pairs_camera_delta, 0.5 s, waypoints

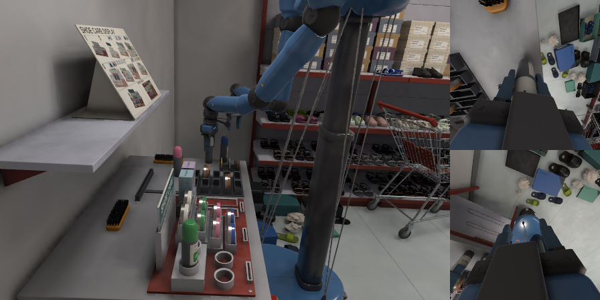R 52 -133 1789, -6 94 34, 78 -17 60, 59. L -80 -12 1516, -6 94 35, 38 -30 88, 41. Base. Camera 1421, 5 -94 -35

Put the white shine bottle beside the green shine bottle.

R: position x=+0 y=+0 z=+0 | L: position x=+1 y=-15 z=-6 rotation rx=-0.1 ry=+0.0 rz=-0.1 grip=-8 | base forward=+0 left=+0 turn_left=+0.0
